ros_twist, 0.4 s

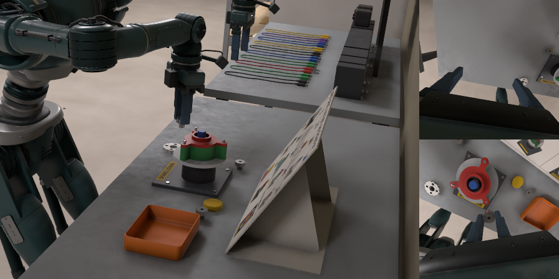R 415 -97 1003, -1 0 -100, 68 -73 0, 25. L 440 352 1062, 0 0 -100, 0 -100 0, 110. Base. Camera 841 -1533 1540, -22 90 -37, 96 27 8

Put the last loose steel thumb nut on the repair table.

right_twist: {linear: {x: -0.102, y: -0.179, z: 0.006}, angular: {x: -0.01, y: -0.01, z: -1.42}}
right_gripper: {position: 0.014}
left_twist: {linear: {x: 0.000, y: 0.000, z: 0.000}, angular: {x: 0.00, y: 0.00, z: 0.00}}
left_gripper: {position: 0.110}
cmd_vel: {linear: {x: 0.000, y: 0.000}, angular: {z: 0.000}}
